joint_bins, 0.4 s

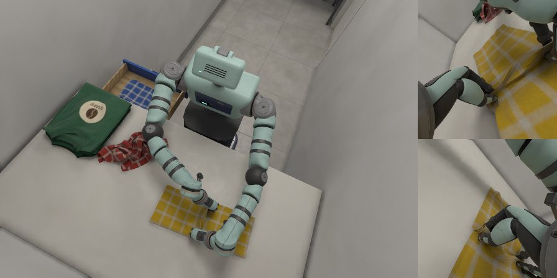R joints 100 14 -69 58 113 -65 -6, 565 171 834, 0 0 -100, 12 99 1, 0, tips 12 29 104, 17 41 105, 3 41 106. L joints 87 34 -35 35 121 -101 -39, 697 167 834, 1 0 -100, -13 99 0, 0, tips 14 -29 105, 18 -42 105, 4 -43 105. Torso joints 133. Base. Camera 787 141 1898, -45 -9 -89, -38 92 10

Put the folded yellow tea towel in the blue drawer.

131 130 129 132 129 126 132 0 128 128 128 127 127 128 128 128 128 128 131 128 136 130 125 135 0 128 128 128 128 128 128 128 128 128 128 128 128 128
